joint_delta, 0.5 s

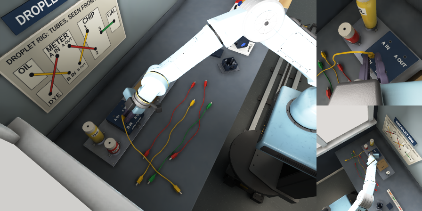R joints -15 53 30 79 0 15 -42, 652 435 937, 35 62 -71, 87 -50 0, 12. Torso joints 495. Camera 351 620 1545, 32 -41 -85, -84 -54 -6

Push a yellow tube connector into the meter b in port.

R499514501505502479502488
